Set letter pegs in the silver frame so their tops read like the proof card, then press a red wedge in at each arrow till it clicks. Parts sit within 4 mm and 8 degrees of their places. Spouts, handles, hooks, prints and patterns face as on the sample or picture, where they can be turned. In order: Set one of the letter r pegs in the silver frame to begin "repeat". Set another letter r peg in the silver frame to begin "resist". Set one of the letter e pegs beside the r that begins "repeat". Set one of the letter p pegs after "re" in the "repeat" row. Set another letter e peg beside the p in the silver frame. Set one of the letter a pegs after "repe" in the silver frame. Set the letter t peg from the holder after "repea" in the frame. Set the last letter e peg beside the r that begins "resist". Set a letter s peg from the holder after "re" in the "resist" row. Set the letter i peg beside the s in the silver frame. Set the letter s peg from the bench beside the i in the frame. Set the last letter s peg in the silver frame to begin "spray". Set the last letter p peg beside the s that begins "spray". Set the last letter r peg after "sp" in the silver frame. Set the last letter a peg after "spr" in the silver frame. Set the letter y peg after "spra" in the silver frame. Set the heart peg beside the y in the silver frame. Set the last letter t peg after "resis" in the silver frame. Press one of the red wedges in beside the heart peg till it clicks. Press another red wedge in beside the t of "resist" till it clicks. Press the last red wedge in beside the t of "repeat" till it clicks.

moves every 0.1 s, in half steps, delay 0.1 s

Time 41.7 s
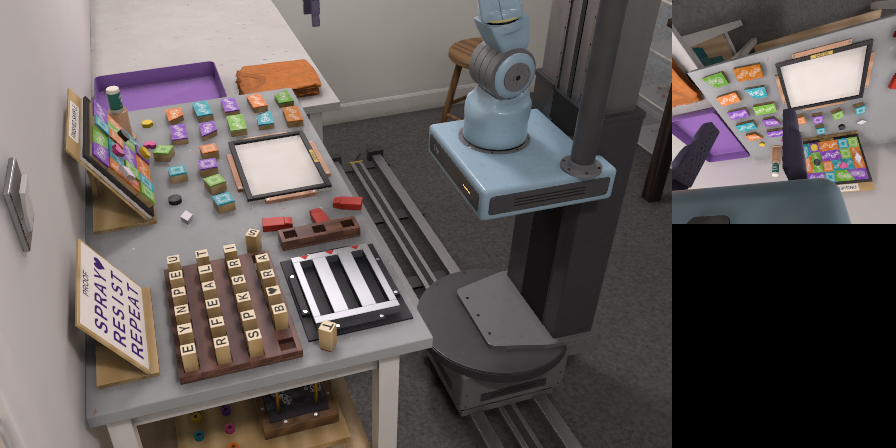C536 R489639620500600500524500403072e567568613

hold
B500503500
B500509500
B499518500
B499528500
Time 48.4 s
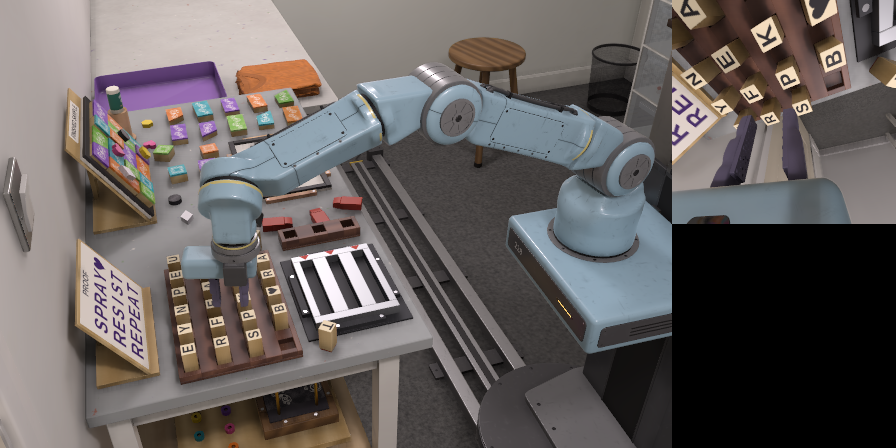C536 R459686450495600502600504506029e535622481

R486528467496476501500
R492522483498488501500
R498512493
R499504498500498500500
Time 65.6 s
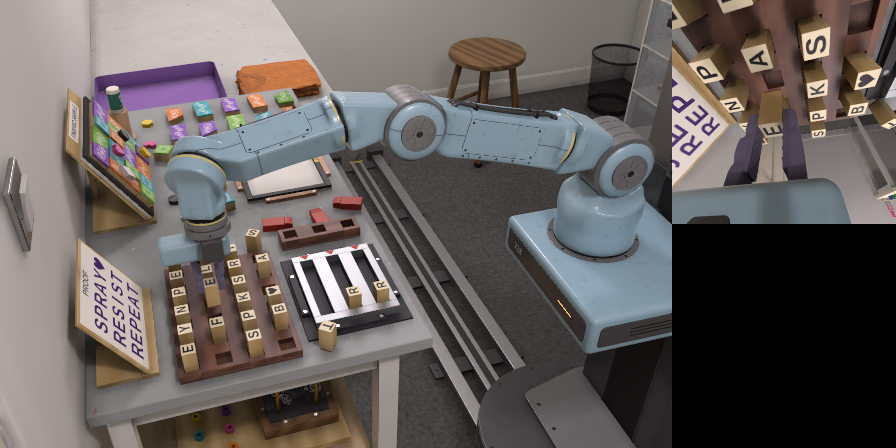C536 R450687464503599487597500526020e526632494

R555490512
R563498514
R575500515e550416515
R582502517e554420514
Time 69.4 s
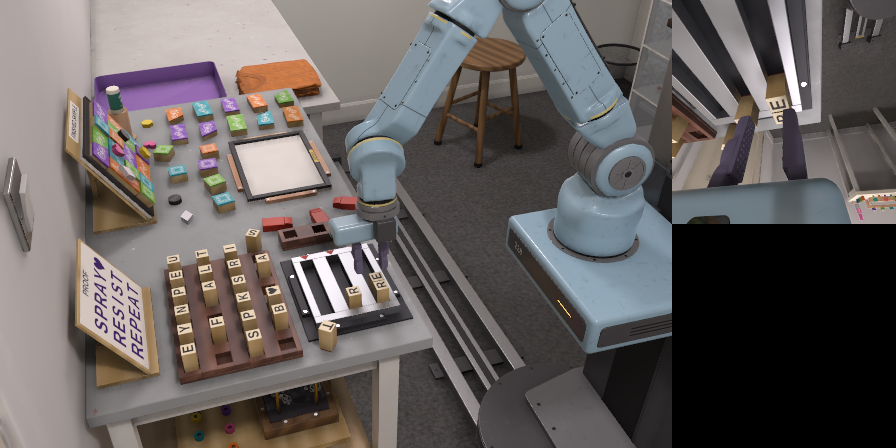C536 R514690477503599487596500527032e564582508

R407496493502502509500
R396500494502502509500
R394504494504500509500
R393504491503500511500
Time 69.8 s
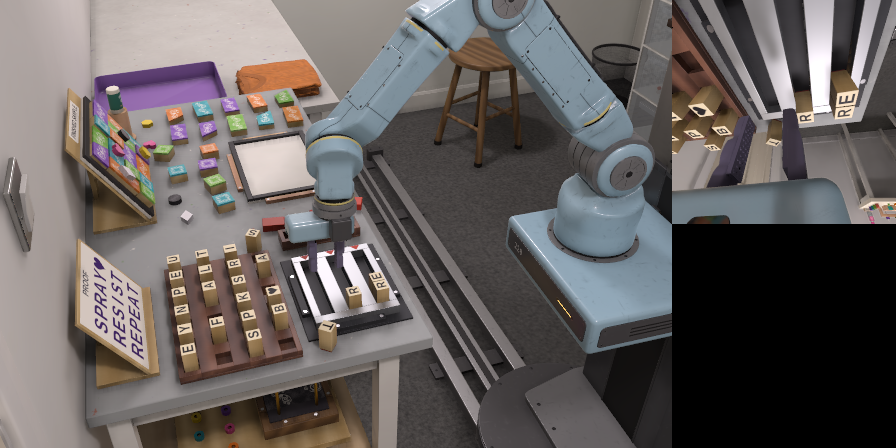C536 R493689476498599489596505526032e556588505

R390502493503500511500
R392504495501502511500
R392504493501502511500
R392502493503502511500
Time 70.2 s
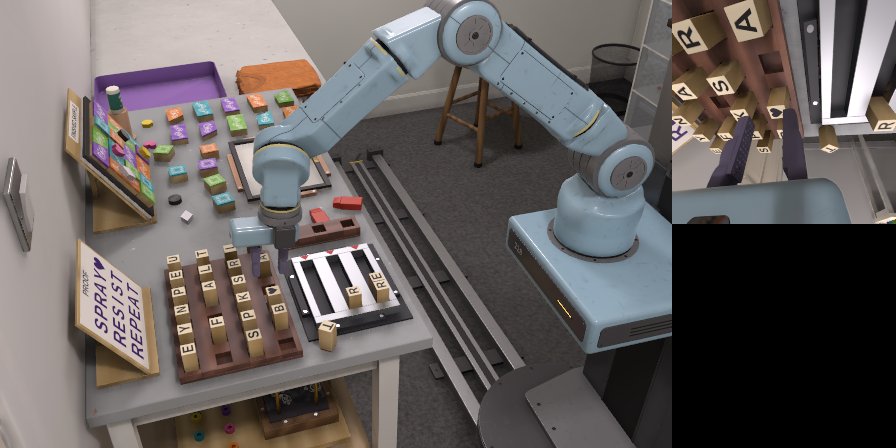C536 R470690475490599491596512526032e545599502

R392502493503500511500
R400502495502500509500
R410504496502502509500
R425508493502502509500
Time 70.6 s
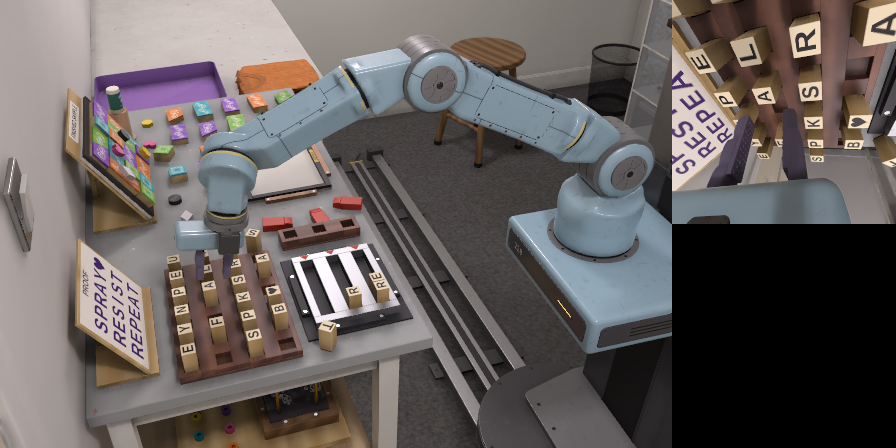C536 R447690473483598493595518525032e533616498

R439508495502500507500
R455512497501500504500
R474514497
R490508499
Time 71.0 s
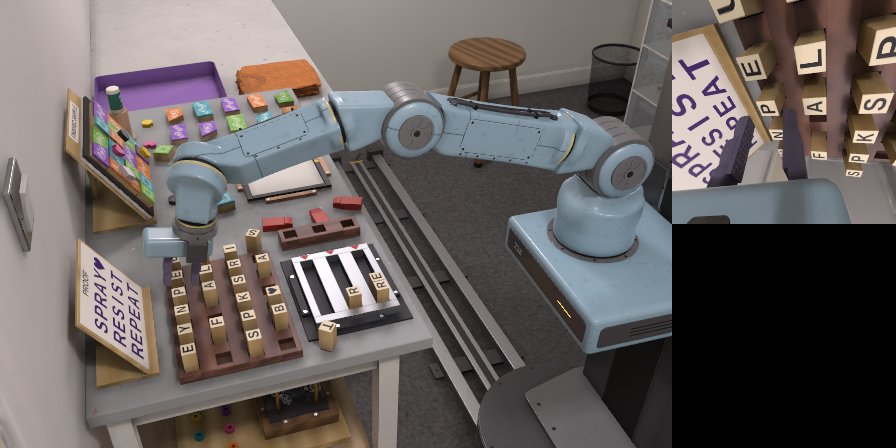C536 R436693472480598495594521525032e525633496

hold
R500500500
hold
hold
R500512498500500502500
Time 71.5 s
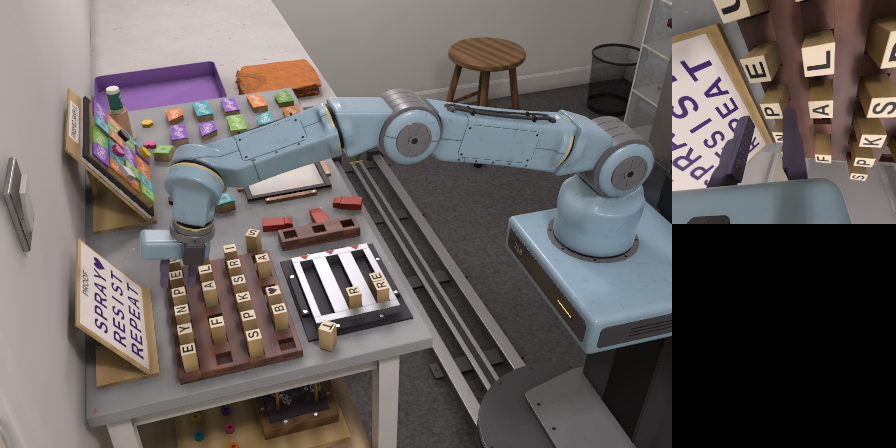C536 R435693472479598495594521525032e524637495

R501526496
R500530498
R500526500
R500516500
